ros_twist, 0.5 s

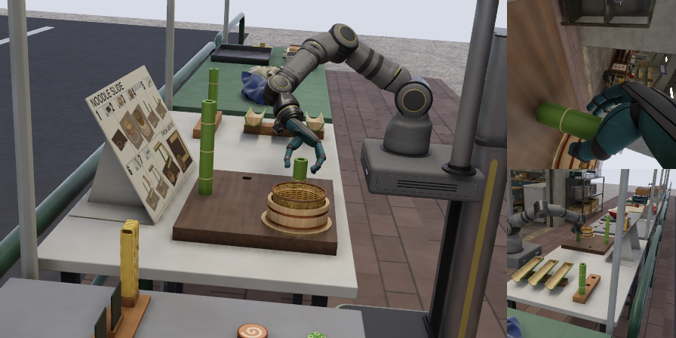R 368 407 100, 17 69 -70, -97 22 -2, 49, tips 11 9 104, 18 70 105, 4 70 105. Base. Camera 399 1877 582, 5 -95 -32, -100 -7 6

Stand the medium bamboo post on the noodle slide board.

twist: {linear: {x: 0.030, y: -0.162, z: 0.049}, angular: {x: 0.00, y: 0.00, z: -0.25}}
gripper: {position: 0.049}
thumb: {thumb_x: 0.002, thumb_y: -0.001, thumb_z: 0.000}
index: {index_x: 0.000, index_y: 0.000, index_z: 0.000}
middle: {middle_x: 0.000, middle_y: 0.000, middle_z: 0.000}
cmd_vel: {linear: {x: 0.000, y: 0.000}, angular: {z: 0.000}}
